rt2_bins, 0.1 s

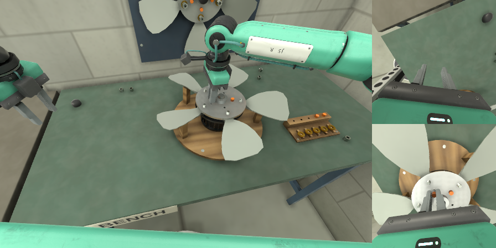R 586 -62 138, 0 0 -100, 97 22 0, 11. L 423 395 205, 0 0 -100, 97 -25 0, 40. Base. Head 3 50. Camera 132 5 532, 64 3 -77, 5 -100 0

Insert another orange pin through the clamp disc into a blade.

0 128 128 123 128 128 128 255 128 128 128 128 128 128 163 128 128 128 128 128
